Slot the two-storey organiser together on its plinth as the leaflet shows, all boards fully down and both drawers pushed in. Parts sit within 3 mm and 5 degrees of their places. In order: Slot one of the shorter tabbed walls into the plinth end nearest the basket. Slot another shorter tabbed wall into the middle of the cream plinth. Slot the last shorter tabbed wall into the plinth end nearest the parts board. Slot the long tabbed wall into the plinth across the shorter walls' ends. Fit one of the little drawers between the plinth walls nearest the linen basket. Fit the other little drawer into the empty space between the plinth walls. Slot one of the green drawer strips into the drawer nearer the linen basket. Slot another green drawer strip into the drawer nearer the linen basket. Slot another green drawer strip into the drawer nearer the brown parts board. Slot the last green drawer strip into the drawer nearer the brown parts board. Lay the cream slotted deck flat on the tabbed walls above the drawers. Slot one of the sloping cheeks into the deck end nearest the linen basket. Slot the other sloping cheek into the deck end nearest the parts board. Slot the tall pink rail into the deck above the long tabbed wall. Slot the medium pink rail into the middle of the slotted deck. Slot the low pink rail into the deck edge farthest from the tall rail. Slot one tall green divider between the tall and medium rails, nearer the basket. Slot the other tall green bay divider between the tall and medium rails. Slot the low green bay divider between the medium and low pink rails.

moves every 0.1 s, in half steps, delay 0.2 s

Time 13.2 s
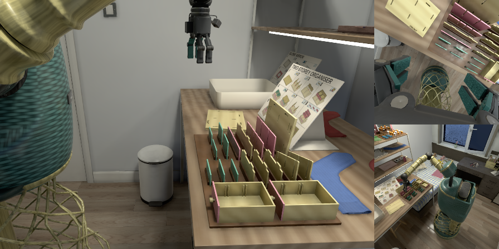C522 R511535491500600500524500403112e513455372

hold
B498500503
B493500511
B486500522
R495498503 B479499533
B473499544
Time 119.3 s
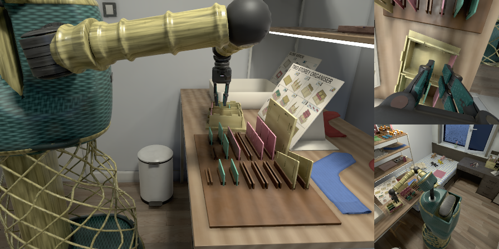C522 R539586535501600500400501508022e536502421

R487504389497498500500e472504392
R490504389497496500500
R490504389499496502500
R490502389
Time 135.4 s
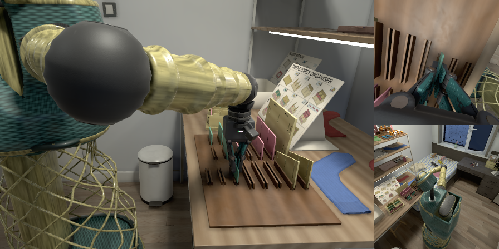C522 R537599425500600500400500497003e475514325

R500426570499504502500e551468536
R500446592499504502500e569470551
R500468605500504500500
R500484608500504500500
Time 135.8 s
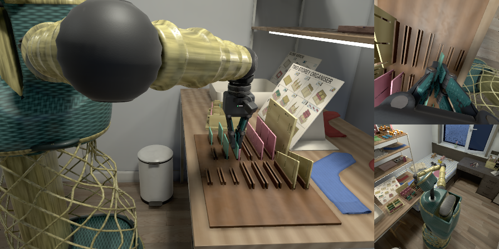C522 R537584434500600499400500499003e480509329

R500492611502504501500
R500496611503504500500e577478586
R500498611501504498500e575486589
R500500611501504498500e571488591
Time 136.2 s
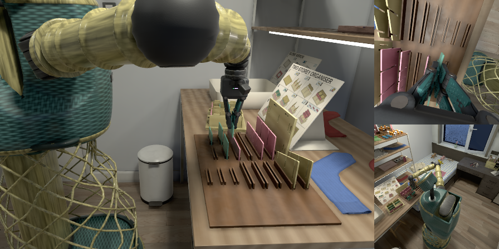C522 R537579457499600498400499502003e499501346

R500502611500504500500e567486595
R500500611502504501500e560488598
R500500611503504500500e553488597
R501500609501504498500e549490602
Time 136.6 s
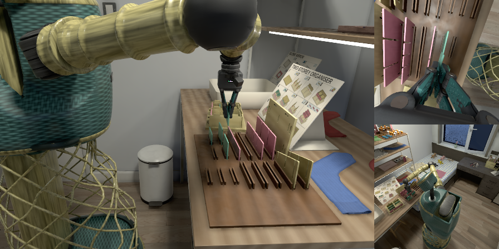C522 R538579481499600498400499505003e515498367

R501500609501504498500e545496603
R500500611501504498500e541500602
R500500611501504498500
R500504608501504498500
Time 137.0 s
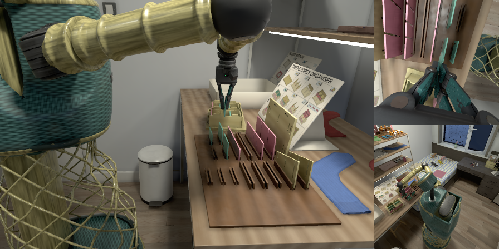C522 R538579509499600498400499509003e529496395

R500508605501504498500
R501512588
R501518565503502500500
R501524534e508522532
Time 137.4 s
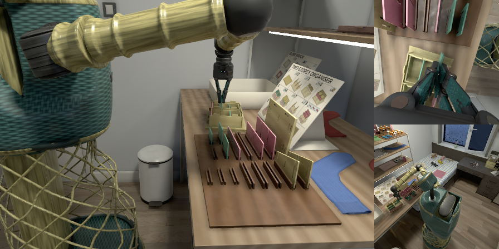C522 R538581532500600498401500512003e534496418

R501530508e505524509
R501530498
R501524498500500500500
R500514500
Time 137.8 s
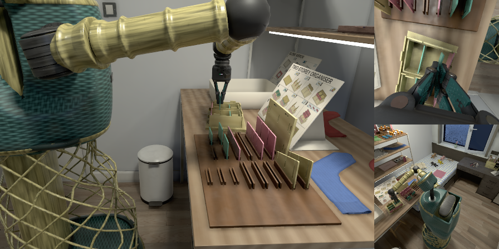C522 R538586539500600499401500513003e536499422

R500506500
hold
hold
hold
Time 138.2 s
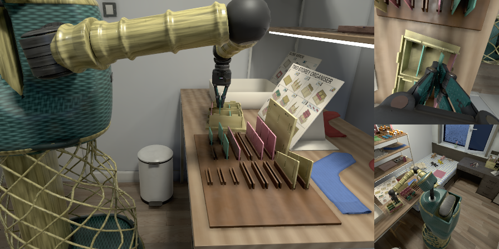C522 R539589539500600499401500513003e536501423

hold
hold
hold
R500500497
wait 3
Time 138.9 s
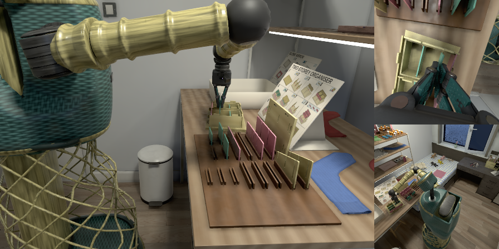C522 R539589539500600499401500513003e536501423

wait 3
R498500496503500500500
R499500492504500498500
R499502489507500498500
R498504490507500498500
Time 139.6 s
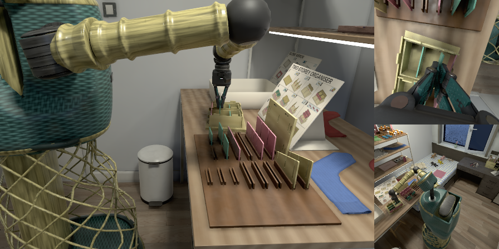C522 R538589538500600500401500513003e536501422

hold
hold
hold
hold
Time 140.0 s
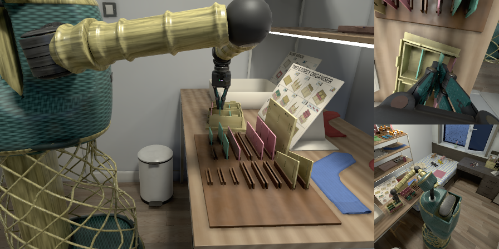C522 R538590536501600504401501513003e535502417

hold
hold
hold
hold
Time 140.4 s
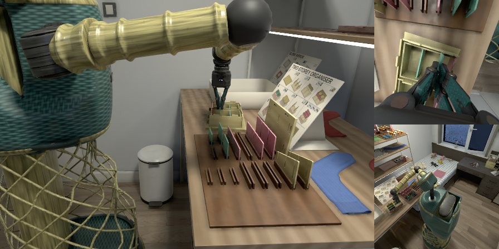C522 R538590536501600504401501513003e536502418

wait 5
R500496503
R501496508497500500500
R501498511494500501500
R501500511492500501500
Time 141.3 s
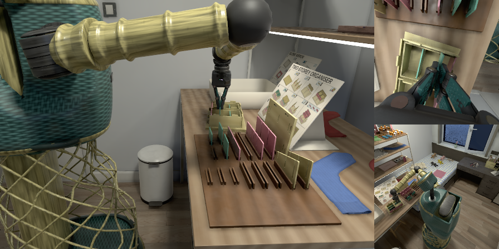C522 R538589537501600503401501513003e536501419

R499500507
hold
hold
R500498500
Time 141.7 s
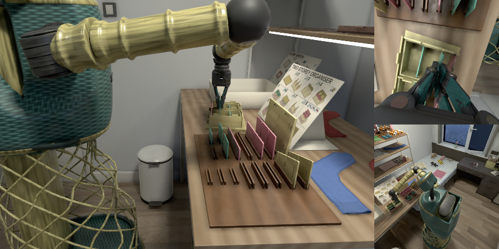C522 R538590539500600499401500513003e536500422

hold
hold
hold
hold
hold
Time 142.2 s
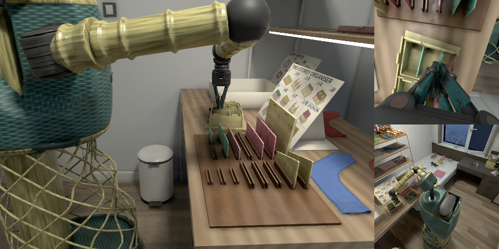C522 R538589538500600499401501513003e536500422

hold
R500502500
R500508500
R500510500
R500510500
R500510500
R500510500
